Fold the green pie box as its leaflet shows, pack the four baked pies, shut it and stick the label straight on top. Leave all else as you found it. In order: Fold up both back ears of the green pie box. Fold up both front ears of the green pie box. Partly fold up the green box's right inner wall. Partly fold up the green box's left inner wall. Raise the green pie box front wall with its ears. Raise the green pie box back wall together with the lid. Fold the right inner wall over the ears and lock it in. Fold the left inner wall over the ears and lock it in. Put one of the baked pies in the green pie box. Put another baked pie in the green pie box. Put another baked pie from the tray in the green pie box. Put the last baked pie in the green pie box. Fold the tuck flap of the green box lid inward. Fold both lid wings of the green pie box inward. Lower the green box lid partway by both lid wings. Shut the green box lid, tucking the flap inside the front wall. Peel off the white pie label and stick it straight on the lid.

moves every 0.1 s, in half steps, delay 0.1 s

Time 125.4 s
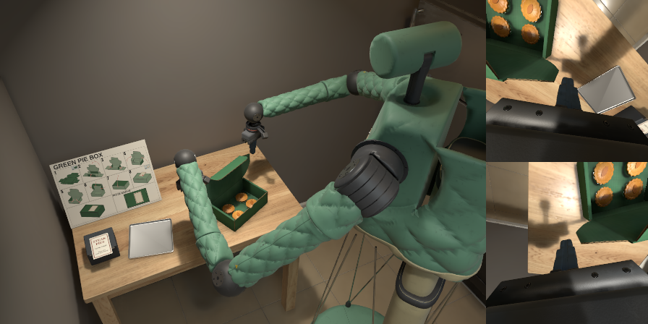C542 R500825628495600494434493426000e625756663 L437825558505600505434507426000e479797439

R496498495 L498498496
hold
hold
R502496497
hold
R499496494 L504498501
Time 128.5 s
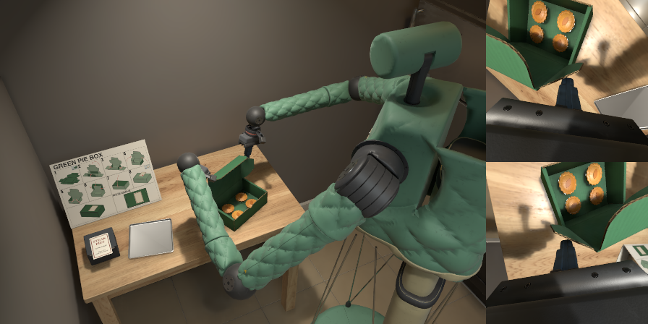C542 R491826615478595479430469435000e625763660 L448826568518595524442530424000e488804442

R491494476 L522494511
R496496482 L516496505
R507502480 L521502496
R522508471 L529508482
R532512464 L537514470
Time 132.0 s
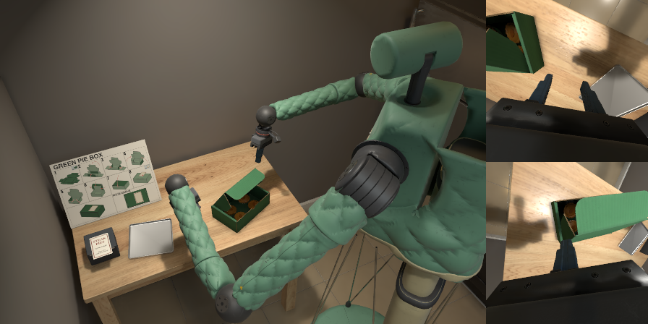C542 R504816600485595472454469417000e628758663 L429834540512597520410519460055e479793415

R478486469498442499540 L406496459503558522500
R480488470498444499540 L409496462503558522500
R477488470497444500536 L408496463503558522500
R476490472497442500500 L406498462502558524500
R475490474499444502500 L406498465502556524500
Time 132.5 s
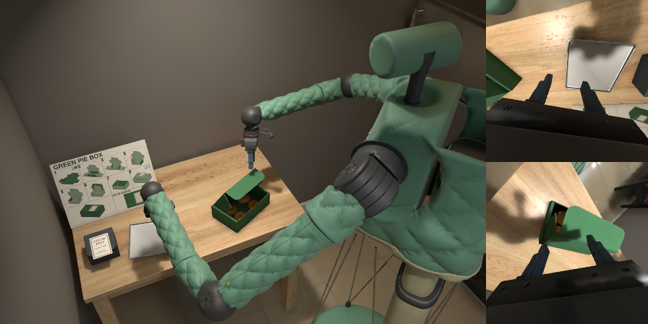C542 R497813592501594466501466406077e611758660 L404834530503598519401501511055e469781412

R474490471499444502500 L408498463502558524500
R473488472498444499500e417492478 L408496463502558521500
R473486472498444499500e414488475 L405496464502558521500
R470486473497444500500e414490471 L399496462503558522500
R464484468497444500500e409490464 L396496459503556522500
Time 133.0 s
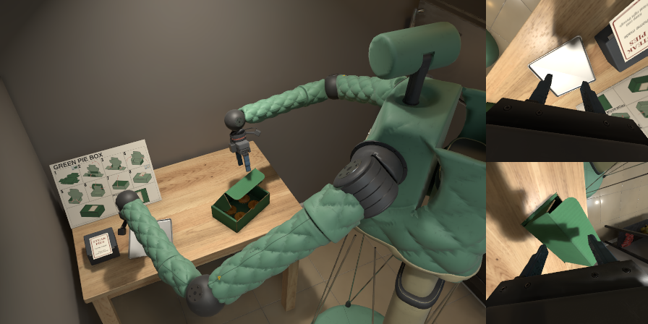C542 R489811585518594470547465419077e593755655 L378834521494597522421482559055e463772411

R459482464499446502500 L391494459503554522500
R472484474500466500500 L390498457502552521500
R492492491500488500500 L396504459501546518500
L426524472502532514500
L464544488501514508500
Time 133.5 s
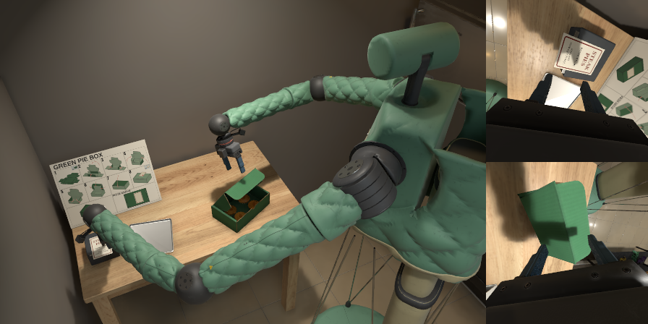C542 R482809580527593476569464438077e581753651 L349836510490595528460470586055e457765420

L492536497
L500512500499500502500
hold
hold
R503498500
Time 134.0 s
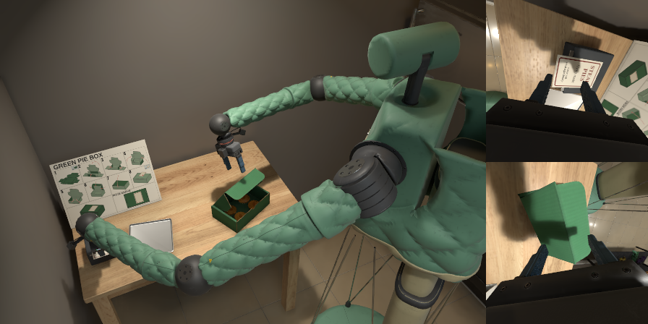C542 R482809580526593476569464438077e581753651 L346842509489595529463469588055e457767423

hold
R505498504 L505494504
R506498505 L508492506
R506498505
hold
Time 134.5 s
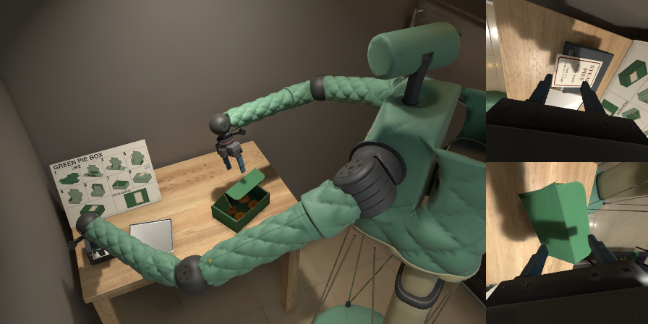C542 R482809580526593476569464437077e582753651 L346842510488595529463469588055e457767423

hold
hold
hold
R513526492496498495500
R521554486493498490497
R527570480
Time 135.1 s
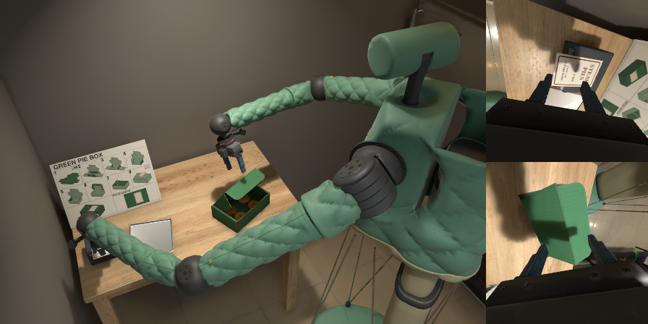C542 R484813579529592474569461439077e582757650 L346842510488595529463469588055e457767423

R524564481497500498500
R520544487499500502494
R512520494502500501493 L504494501
R508508496507500508500
R510512493512500514496
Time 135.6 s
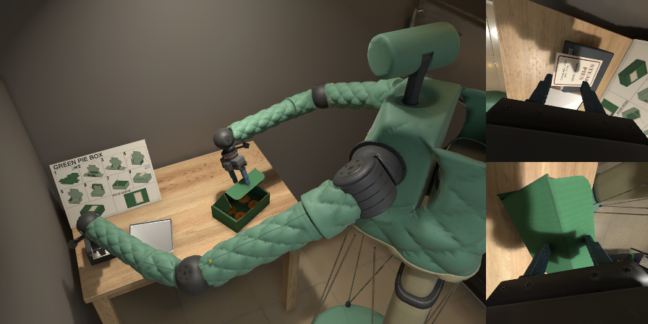C542 R488825576531591473568459439068e584762648 L346842510488595529463469588055e457767423

R516522489522500527500
R520532487533500540493e516500509
R520540487543500550500
R517542490548500553493
R513536490543500550494
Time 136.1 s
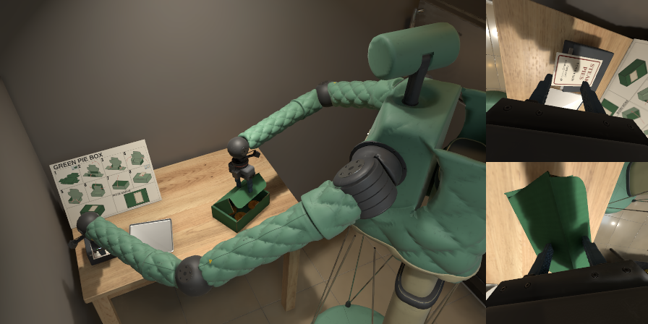C542 R491833573500600501575501433051e590763651 L346842510488595529463469588055e457767423

R508528496534500541500
R503522500528500533497
R504522501524500528500
R507522498522500524500
R508522496517500520500
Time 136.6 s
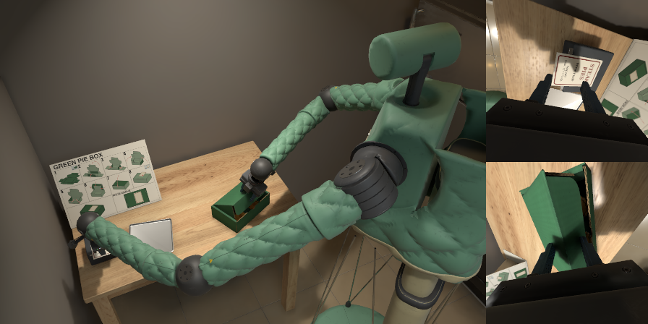C542 R492840571468590528567543440047e593768648 L346842510489595529463469588055e457767423

R508522496515500516500
R508518496508500509500
R510512497491500488500e491496498
R510504497473500470500e490480507
R508502496466500462500
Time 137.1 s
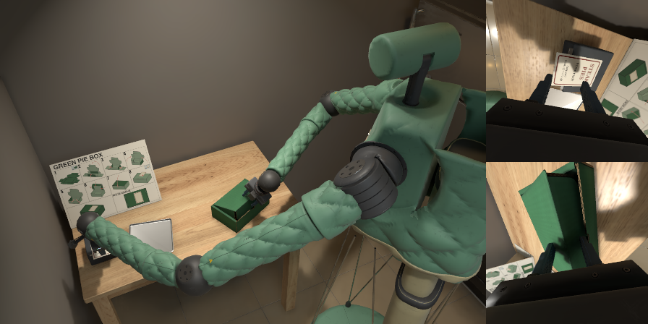C542 R494844570465588532566547441048e593769648 L346842510488595529463469588055e457767423

R509508494466500462500
R509514494469500464500
R508514496474500468500
R507516498479500474500
R504516498485500484500
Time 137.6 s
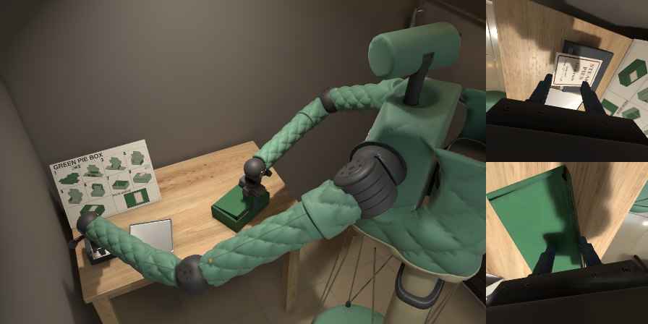C542 R495847569494600506574508434047e592769648 L346842510488595529463469588055e457767423

R503514500492500491500
R504512501
R504508501
R503500502
R503464512498500499500
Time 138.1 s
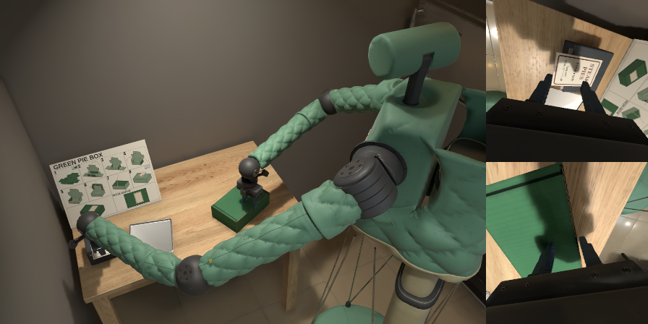C542 R496851569500600500575500434047e592770647 L346842510488595529463469588055e457767423

R504430528
R507440560497500498500
R511470588495500494460e529462534
R512488604492500491460e533466532
R512492604490500490460e530470527
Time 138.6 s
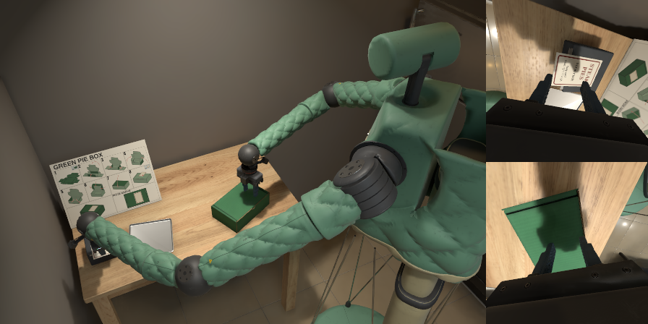C542 R497840583503600497575496434034e600760655 L346842510488595529463469588055e457767423

R513494607491500488476
R511492606493500490500
R511490606493500492500
R512492597495500494500
R509494562
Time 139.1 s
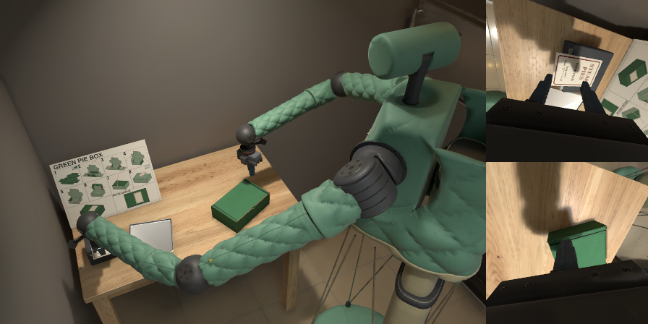C542 R500839610512599489574484435000e610754662 L346842510488595529463469588055e457767423

R505496524
R503498500500500500500
hold
R501498498 L501500498
L500516497
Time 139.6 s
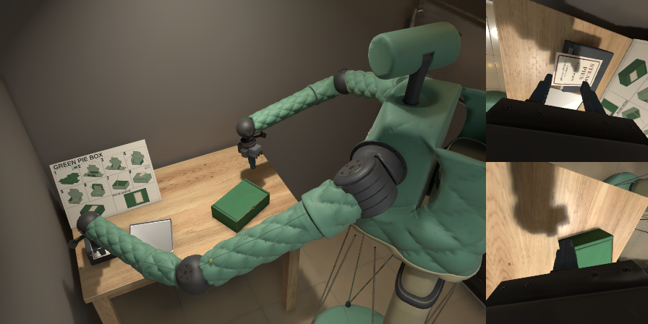C542 R500839616513598488574483435000e610753662 L346842510488595529463469588055e457767423

L495534496
L497542500
L499538504
L500522510
L498508513
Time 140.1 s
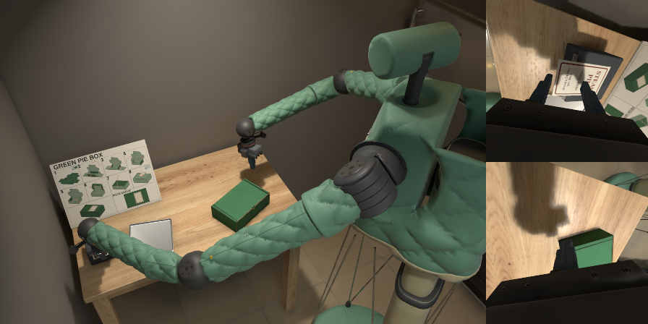C542 R500839616513598488574483435000e610753662 L345851510489595529463469588055e458769430

L498492513
L498482509
L500476507
L498478509
L497482510
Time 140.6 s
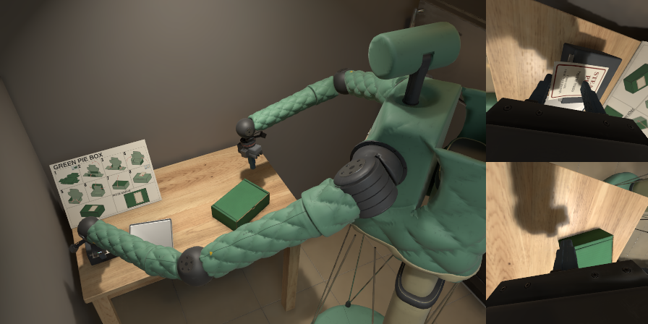C542 R500839616513598489574483435000e610753662 L344850513489595528463469588055e457768432

L500486507
L502490504
hold
L503496500502500501460
L503496500502500501460
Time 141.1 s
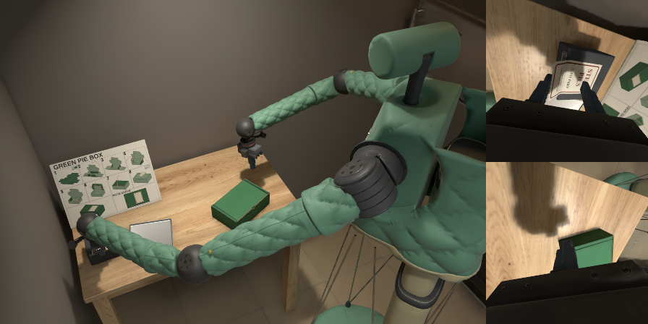C542 R500839616513598488574483435000e610753662 L343848514489595528463469588055e456767433

L503496500502498501460
L502502504500498500471
L503496500499500502500
L505506494
L502492497
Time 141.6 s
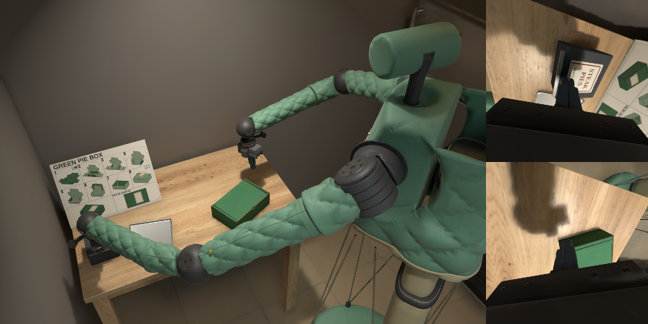C542 R500839616513598488574483435000e610753662 L343847515488595529463469588000e456767433

L500480500
L498466506
L495454514
L493450520
L492448524
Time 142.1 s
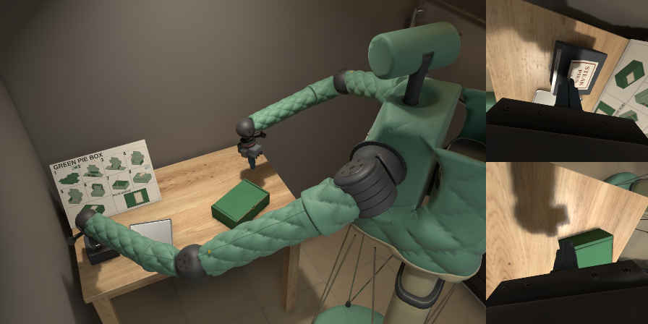C542 R500839616513598489574483435000e610753662 L342841516488595528463469588000e455765433

L491444528
L491444528
L491438526
L497436518
L520446520502498501500e490482513
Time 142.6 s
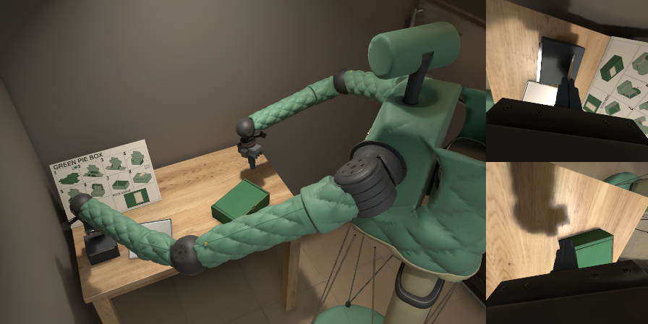C542 R500839616513598488574483435000e610753662 L339828523488595528463469588000e452759437

L561470528503496502500
L592492534505494504500
L606498539508494503500
L603496539508494503500
L600498540508494503500
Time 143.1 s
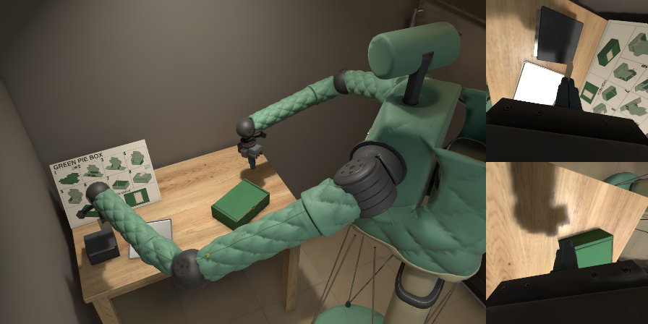C542 R501839616513598489574483435000e610753662 L358822531484594531460465585000e457766421

L600498543506492505500
L603500542508492506500
L602498541509492504500
L601498538509492504500
L602496541508490506500
